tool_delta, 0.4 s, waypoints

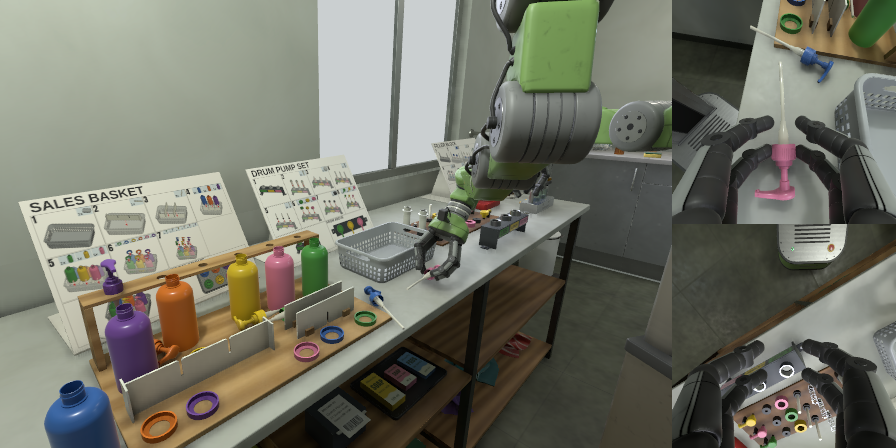R 538 237 1030, 0 100 0, -97 0 -23, 41, tips 18 -29 147, 18 28 147, -18 28 147, -18 -28 147. L 229 388 820, -46 80 -37, -73 -10 68, 22, tips 19 19 147, 18 -19 146, -18 -20 147, -18 20 147. Base. Camera 1276, 0 31 95, 100 0 0

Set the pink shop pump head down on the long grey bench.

R500501500500500500501t500500501i500500500m500500500r500500500 L498500505504499500499t500500500i500500500m500511496r500490497 B500500500
